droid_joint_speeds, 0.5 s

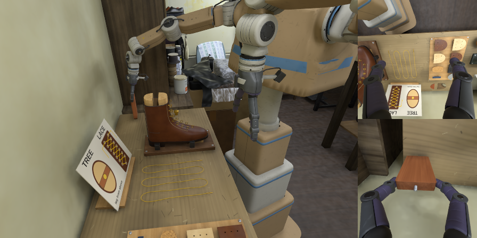R joints 81 38 -126 30 -47 26 24, 497 -556 139, 18 -5 -98, 26 96 0, 67, tips 0 -45 146, 0 39 146. L joints 111 31 -98 120 -84 17 69, 332 208 335, 0 0 -100, 35 94 0, 126, tips 0 75 146, 0 -74 147. Torso joints 669. Base. Camera 689 585 642, -34 -79 -51, -91 42 -5

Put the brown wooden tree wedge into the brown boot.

[0.35, 0.25, 0.17, 0.55, -0.32, -0.33, -0.01, 0.59, 0.000, 0.000, 0.000, 0.000, 0.002, 0.004, 0.00, 0.00, 0.00, 0.00, 0.00, 0.00, 0.00, 0.00, 0.000, 0.000, 0.000, 0.000, 0.000, 0.000, 0.000, 0.000, 0.000, 0.000]
